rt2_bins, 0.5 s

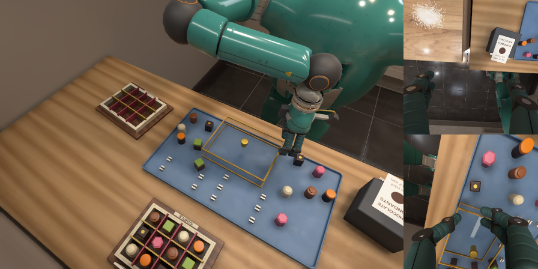R 382 19 81, 1 -1 -100, 92 38 0, 34, tips 0 -26 145, 12 25 146, -12 25 146. L 341 440 294, 0 0 -100, 0 -100 0, 126, tips 0 75 145, 12 -74 147, -12 -74 147. Base. Camera 816 25 614, -51 -32 -80, -52 85 -1

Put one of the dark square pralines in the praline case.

0 123 163 109 127 129 111 187 128 128 128 128 128 128 128 128 128 128 128 128 128 128 128 0 128 128 128 128 128 128 128 128 128 128 128 128
